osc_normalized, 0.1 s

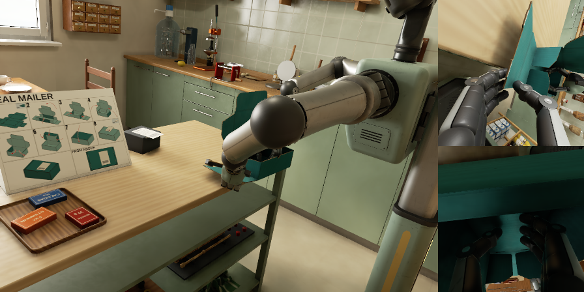R 472 -42 848, -2 35 -94, -100 6 5, 30, tips 0 -25 145, 23 23 147, 0 23 147, -23 23 147. L 419 236 864, 40 -64 -65, 21 -63 75, 6, tips 0 12 145, 23 -11 147, 0 -12 147, -23 -10 147. Base. Camera -185 1118 1380, 58 -74 -35, -75 -65 12

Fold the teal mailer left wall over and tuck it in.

[0.000, 0.000, 0.000, 0.000, 0.000, 0.000, 0.52, 0.000, 0.000, 0.000, 0.000, 0.000, 0.000, 0.000, 0.000, 0.000, 0.000, 0.000, 0.000, -0.005, -0.062, 0.091, 0.176, 0.013, -0.042, 0.96, 0.000, -0.007, 0.000, 0.000, -0.006, -0.002, 0.000, 0.000, 0.000, 0.000, 0.009, 0.000, 0.000, 0.000, 0.000]
